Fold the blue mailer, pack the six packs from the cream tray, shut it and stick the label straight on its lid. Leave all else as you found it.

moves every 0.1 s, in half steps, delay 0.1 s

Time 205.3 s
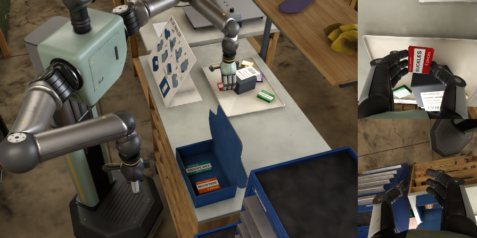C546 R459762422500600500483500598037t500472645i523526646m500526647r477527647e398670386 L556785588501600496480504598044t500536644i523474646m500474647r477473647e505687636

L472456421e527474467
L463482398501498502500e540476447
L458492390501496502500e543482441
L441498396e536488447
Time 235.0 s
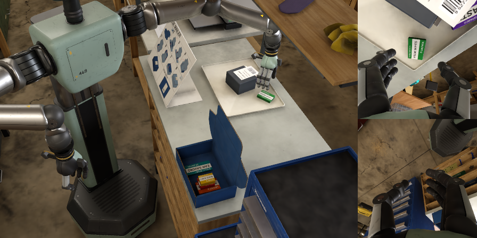C546 R404762429500600500523500597037t500472645i523526646m500526647r477527647e335670419 L608782588505599487562507578090t500555645i523447647m500447647r477447647e532689605

L498580473516504511500m500505500r500504500
L497568488t500497500i500505500m500505500r500504500e501566436
L493544504t500498500i500505500m500505500r500504500e499546475
L493524507t500498500i500505500m500505500r500504500e497526488
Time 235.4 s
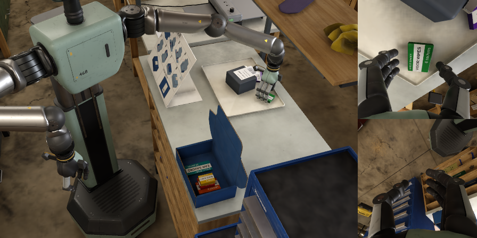C546 R405762428500600500523500597037t500472645i523526646m500526647r477527647e335670419 L608798583498600496564504577081t500551645i523453647m500453647r477452647e535701585

L495508503t500497500i500505500m500505500r500505500e498512492
Lt500496500i500505500m500505500r500505500e500506493
Lt500496500i500505500m500505500r500505500
Lt500496500i500505500m500505500r500505500
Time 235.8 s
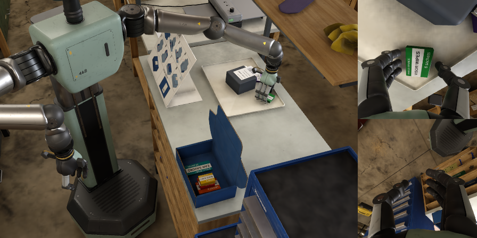C546 R404762428500600500523500597037t500472645i523526646m500526647r477527647e335670419 L608800584499600496564504577072t500548645i523458647m500458647r477457647e535704584

L496500500t500496500i500505500m500505500r500505500
L495502503t500496500i500505500m500505500r500505500
L495502503t500495500i500505500m500505500r500505500
L496502500t500495500i500505500m500505500r500505500
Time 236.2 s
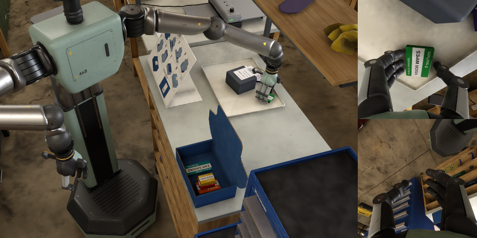C546 R404762428500600500523500597037t500472645i523526646m500526647r477527647e335670419 L608801584499600496564504577063t500545645i523464647m500464647r477463647e535704583

Lt500495500i500505500m500505500r500505500
L494502499t500495500i500505500m500505500r500505500
Lt500495500i500505500m500505500r500505500
Lt500495500i500505500m500505500r500506500
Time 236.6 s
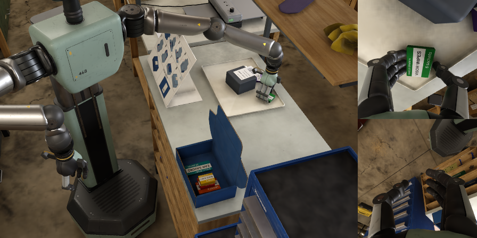C546 R404762428500600500523500597037t500472645i523526646m500526647r477527647e335670419 L609801584499600497564503577056t500543645i523469647m500469647r477468647e535705583

Lt500495500i500505500m500506500r500506500
Lt500499500i500505500m500506500r500506500
Li500501500m500501500r500501500
Lt500488499i500504499m500504499r500504499
Lt500478496i500508497m500508497r500508497
L496496500t500471494i500512496m500512496r500512496
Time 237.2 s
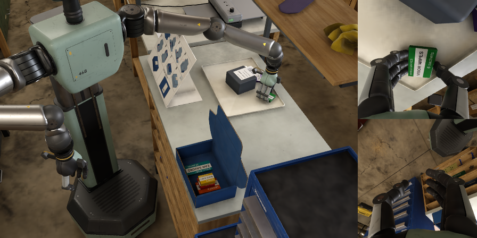C546 R404762428500600500523500597037t500472645i523526646m500526647r477527647e335670419 L608801584499600497564503577051t500543645i523474647m500474647r477473647e535705583

L494490499
L496480500t500473494i500513496m500514496r500514496
L494468501
L496444500
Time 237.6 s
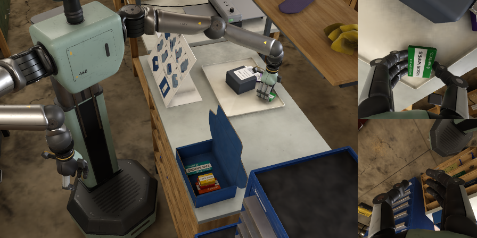C546 R405762428500600500523500597037t500472645i523526646m500526647r477527647e335670419 L608799584499600496564504577049t500540644i523474646m500474646r477473646e535703584

L496430500
L494450501
L493482500
hold
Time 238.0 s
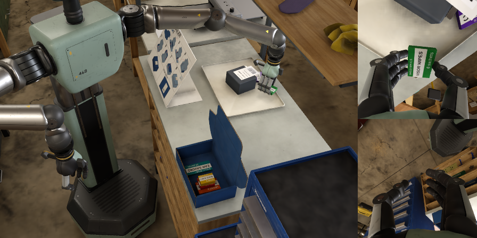C546 R404762428500600500523500597037t500472645i523526646m500526647r477527647e335670419 L608788584499600496564504577049t500540644i523474646m500474646r477473646e536696587

hold
hold
L496496500
L496494500
hold
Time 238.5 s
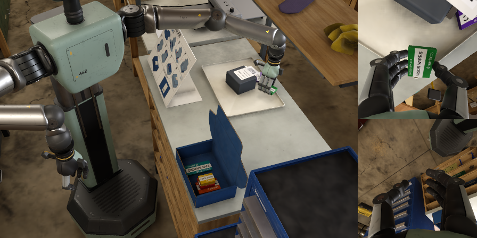C546 R405762428500600500523500597037t500472645i523526646m500526647r477527647e335670419 L608788584499600496564504577049t500540644i523474646m500474646r477473646e536696587

hold
hold
L491450496
L481408488500498500500
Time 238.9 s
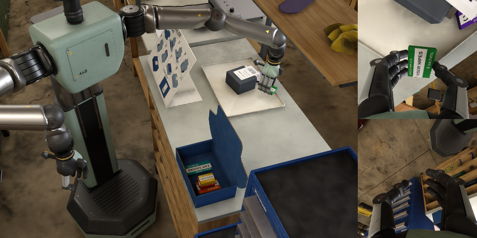C546 R405762428500600500523500597037t500472645i523526646m500526647r477527647e335670419 L608787584498600496564504577049t500540644i523474646m500474646r477473646e536696587

L456420466500488500500
L430454444500478500500
L417478429500474500500
L410490422500472500500
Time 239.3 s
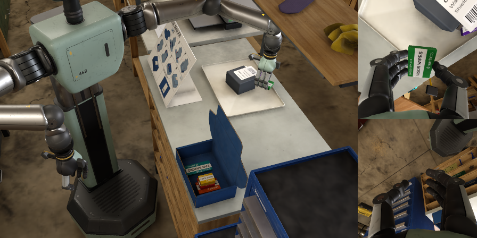C546 R404762428500600500523500597037t500472645i523526646m500526647r477527647e335670419 L598774575500600496555504583049t500540644i523474646m500474646r477473646e532686602

L405496418498472501500
L403498414498470501500
L399498419499470503500e498496504
L396498426499472503500e501494494
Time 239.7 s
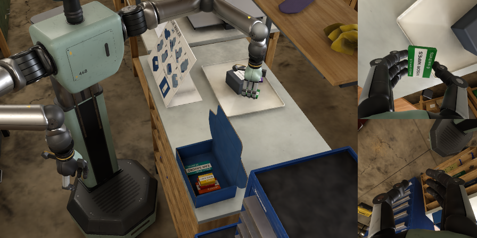C546 R405762428500600500523500597037t500472645i523526646m500526647r477527647e335670419 L578773556501600496536503593049t500540644i523474646m500474646r477473646e529687612

L393496437499472503500e502500499
L386498448499470503500
L382500457499470503500
L379500459499470503500
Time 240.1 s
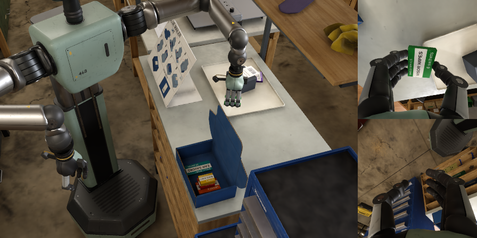C546 R404762428500600500523500597037t500472645i523526646m500526647r477527647e335670419 L555773543502600497515503599049t500540644i523474646m500474646r477473646e529687612

L382498460498470501500e508494479
L379498459498470501500e512486467
L381498458499470503500e516476446
L381498458499472503500e518468430
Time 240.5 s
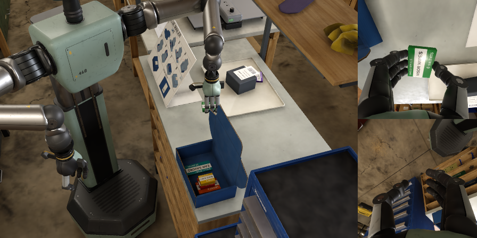C546 R404762428500600500523500597037t500472645i523526646m500526647r477527647e335669419 L530773534503600496493504600049t500540644i523474646m500474646r477473646e531686608

L392498454499472503500e518470414
L410498445499472503500e515478399
L447500425e511484392
L484500402499494503500
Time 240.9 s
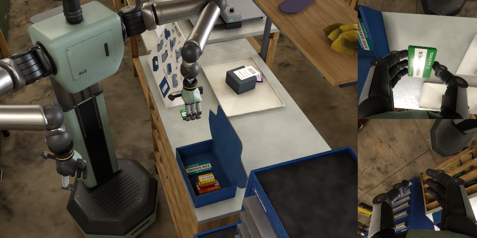C546 R404762428500600500523500597037t500472645i523526646m500526647r477527647e335670419 L509773522503600497474504596049t500540644i523474646m500474646r477473646e535680590

L506500388e493476385
L519498382e484472386
L527496380e480482395
L528498384e477498401
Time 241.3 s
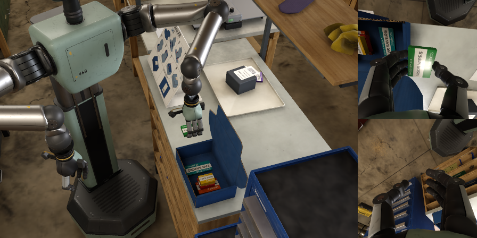C546 R404762428500600500523500597037t500472645i523526646m500526647r477527647e335670419 L512773497503600497472503596049t500540644i523474646m500474646r477473646e534675566

L528506393e475508410
L530520407e474514420
L523542439e479530435
L512562467e490548461
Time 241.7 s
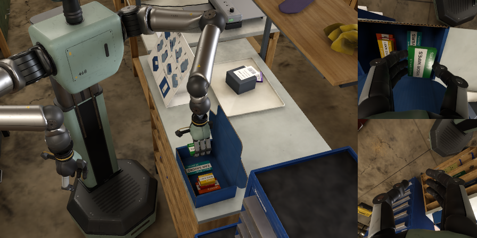C546 R404762428500600500523500597037t500472645i523526646m500526647r477527647e335670419 L518777475502600497472503596049t500540644i523474646m500474646r477473646e529675546

L504574491e495554477
L501576502e498554485
L500566504e497544488
L499554503
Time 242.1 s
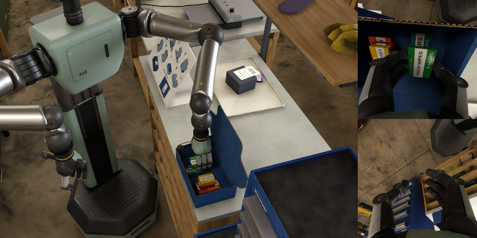C546 R404762428500600500523500597037t500472645i523526646m500526647r477527647e335670419 L519792472502600497472503596049t500540644i523474646m500474646r477473646e527686540

L499530503
L499508503
hold
hold
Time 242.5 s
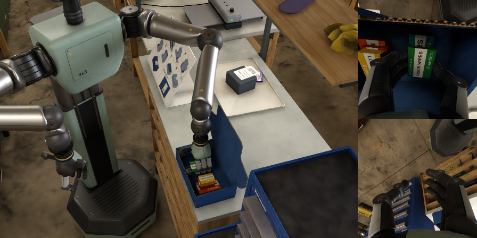C546 R404762428500600500523500597037t500472645i523526646m500526647r477527647e335670419 L519798472503600497472504596049t500540644i523474646m500474646r477473646e527690538

hold
hold
L502498503
L505498504
hold
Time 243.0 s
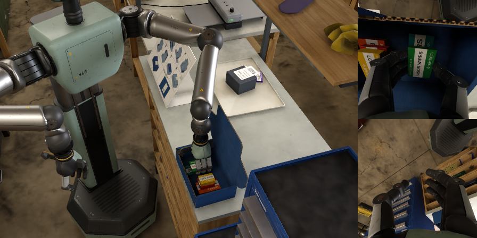C546 R404762428500600500523500597037t500472645i523526646m500526647r477527647e335670419 L520798472503600497472504596049t500540644i523474646m500474646r477473646e527690539

hold
hold
L498500504t500484497i500508498m500508498r500508498
L498498504t500497500i500501500m500501500r500501500
L499488506t500501500i500499500m500499500r500499500
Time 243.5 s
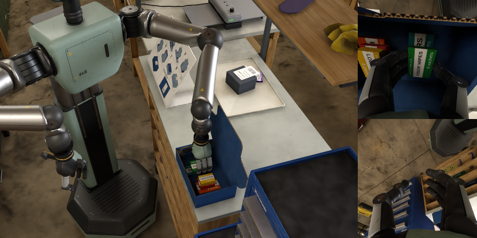C546 R404762428500600500523500597037t500472645i523526646m500526647r477527647e335670419 L520798472503600497472504596049t500541644i523474646m500474646r477473646e527690539

L498472508
L498440508t500501500i500499500m500499500r500499500
L496412512m500499500r500499500
L493400523t500504500i500496500m500496500r500496500e507444526
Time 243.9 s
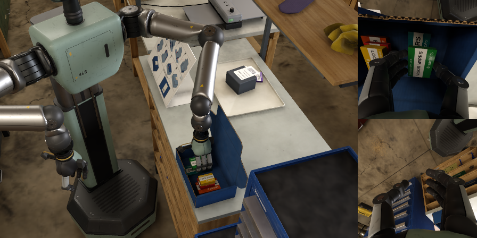C546 R404762428500600500523500597037t500472645i523526646m500526647r477527647e335670419 L520792473503600496472504596053t500543644i523472647m500472647r477471647e528687541

L487412541t500508500i500490500m500490500r500490500e509446537
L479442569t500510500i500484500m500484500r500484500e516466556
L471474598t500511500i500483500m500483500r500484500e522484578
L470490615t500511500i500484500m500485500r500485500
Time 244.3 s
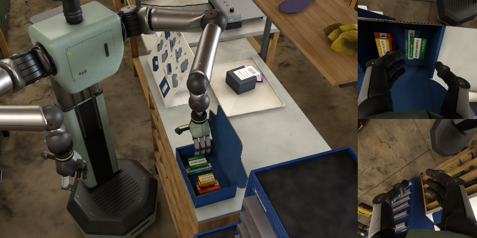C546 R404762428500600500523500597037t500472645i523526646m500526647r477527647e335670419 L517774482503600496472505596068t500549645i523464647m500463647r477463647e531676551

L471496621t500512501i500486500m500487500r500487500
L474498622t500511501i500488500m500488500r500488500
L476500621t500512500i500488500m500488500r500488500
L474500622504500502500t500509500i500491500m500490500r500491500e499510594
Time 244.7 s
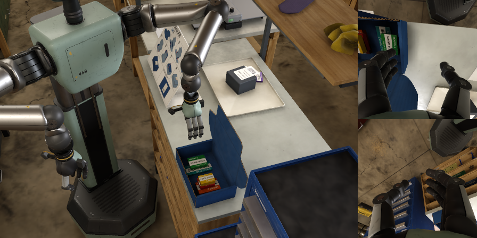C546 R404762428500600500523500597037t500472645i523526646m500526647r477527647e335670419 L510773507503600496472505596099t500562645i523445647m500446647r477446647e535677573

L478500612507504503500t500505499m500494499r500494499e495508588
L518500587507520503500t500501499e490512586
L568500557504538502500t500499500e486516584
L601498539501550502500t500498500e483516576
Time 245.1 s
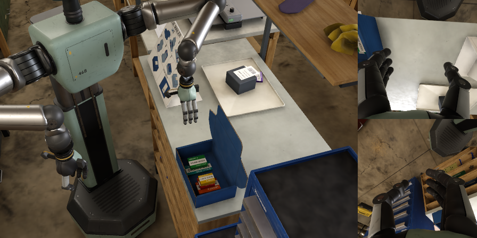C546 R404762428500600500523500597037t500472645i523526646m500526647r477527647e335670419 L508773530501600498478502598115t500569645i523437647m500436647r477437647e534679595

L616498532500554500500t500498500e484512559
L620498532497556499500t500497500
L620498532497556499500t500498500
L619498533499558498500
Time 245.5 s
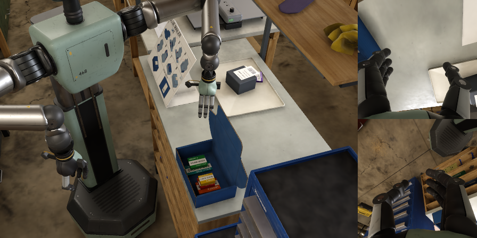C546 R404762428500600500523500597037t500472645i523526646m500526647r477527647e335670419 L531773538499600498517502598113t500567645i523437647m500436646r477436646e530683609

L616498532498558497500
L615498538498560497500
L610500545500564496500e504492488
L602500559501574497500e504488488
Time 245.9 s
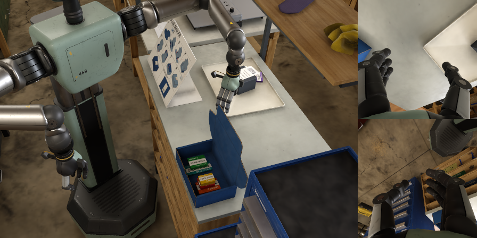C546 R404762428500600500523500597037t500472645i523526646m500526647r477527647e335670419 L557773546497600497557504582112t500565645i523437647m500436646r477436646e529684612

L598496571502584496500e504492488
L595498578501586494500e505494485
L593498579501586494500
L593498579503586493500
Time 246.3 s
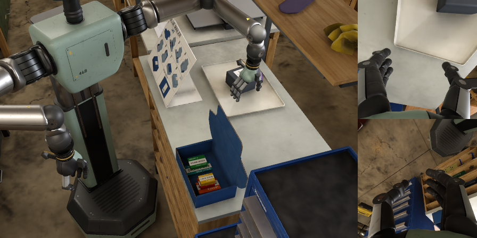C546 R404762428500600500523500597037t500472645i523526646m500526647r477527647e335670419 L579774560497600499593503537112t500565645i523437647m500436646r477436646e530682610

L590498578504586495500
L584498582504586495500
L569500589502582496500
L547502603502576496500e506520482
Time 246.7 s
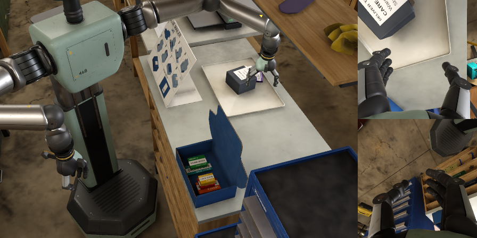C546 R405762428500600500523500597037t500472645i523526646m500526647r477527647e335670419 L598773578499600501597501474112t500565645i523437647m500436646r477436646e532682602

L528502614503570498500e504524500
L515502624503568498500e499524506
L511504620503566498500e502530499
L502516618503562498500e498538501
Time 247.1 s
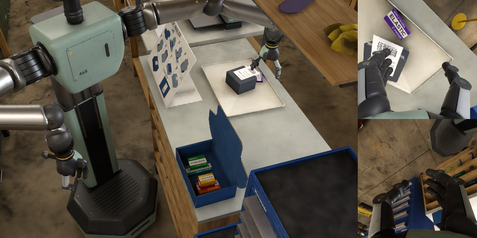C546 R405762428500600500523500597037t500472645i523526646m500526647r477527647e335670419 L606774602501600503570501428112t500565645i523437647m500436646r477436646e533686601

L497524605504556500500
L497516563503534501500
L496504521502512499500
hold
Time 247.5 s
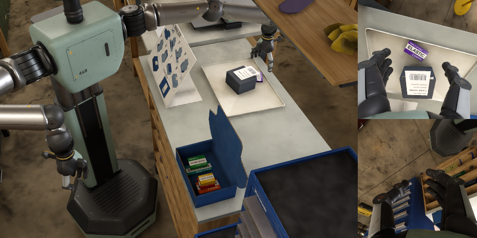C546 R405762429500600500523500597037t500472645i523526646m500526647r477527647e335670419 L607779623501600504538503408112t500565645i523437647m500436646r477436646e533693601

hold
L491526501499514503500
L489558502499524503500e501540490
L492570502499518503500e501544490
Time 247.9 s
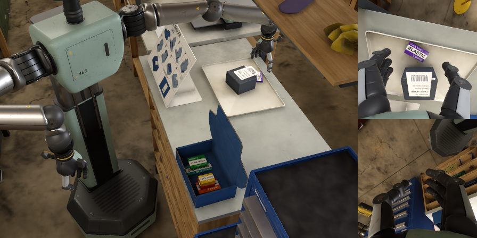C546 R404762428500600500523500597037t500472645i523526646m500526647r477527647e335670419 L606781623501600504534503406112t500565645i523437647m500436646r477436646e533694601

L494562501e499540491
L494536499
L496510500
hold
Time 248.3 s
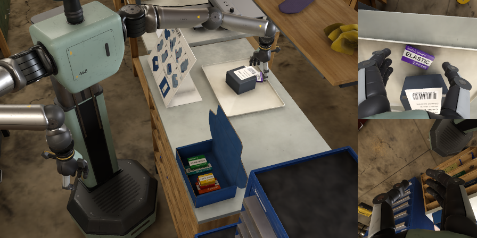C546 R405762428500600500523500597037t500472645i523526646m500526647r477527647e335670419 L606794624500600504526504403112t500565645i523437647m500436646r477436646e533702600

hold
hold
hold
hold
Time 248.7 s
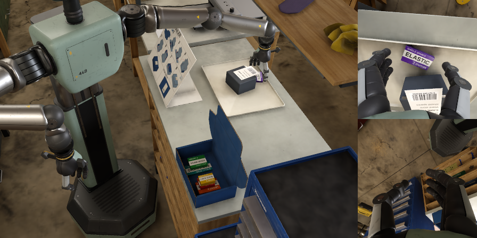C546 R404762428500600500523500597037t500472645i523526646m500526647r477527647e335670419 L606794624501600503526503404112t500565645i523437647m500436646r477436646e533702600

L494496499
hold
hold
hold
